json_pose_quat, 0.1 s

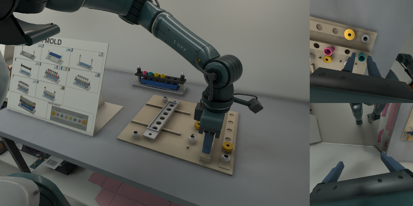R 317 -153 492, 0 0 -100, 0 100 0, 110. L 358 338 57, 0 0 -100, -33 -94 0, 34. Base. Camera 246 -42 425, -7 84 -54, 100 8 0
{"right": {"position": [0.317, -0.153, 0.492], "rotation": [0.000, 0.000, -1.000, -0.001], "gripper": 0.110}, "left": {"position": [0.358, 0.338, 0.057], "rotation": [0.001, 0.986, -0.166, 0.000], "gripper": 0.034}, "base": [0.000, 0.000, 0.000]}

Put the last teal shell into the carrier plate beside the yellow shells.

{"left": {"gripper": 0.018}}
